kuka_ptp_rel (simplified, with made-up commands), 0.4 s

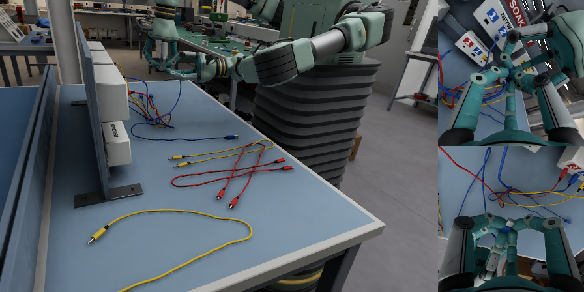R joints 108 13 -111 74 -100 91 -53, 598 -65 186, 10 -1 -99, -14 -99 0, 11, tips 0 -18 132, 9 6 131, -9 7 131. L joints 76 10 -107 114 23 -121 -40, 573 -56 191, 98 -17 -2, 1 -5 100, 8, tips 0 7 145, 12 -6 146, -12 -8 146. Torso joints 399. Base. Camera 828 814 384, -41 -79 -46, -90 43 8

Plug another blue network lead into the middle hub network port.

R: GRIP(15.8)
R: SET_thumb({thumb_x 0.0, thumb_y -14.2, thumb_z 7.3})
R: SET_index({index_x 3.4, index_y 8.6, index_z 2.7})
R: SET_middle({middle_x -2.5, middle_y 10.4, middle_z 2.6})
L: GRIP(0.0)
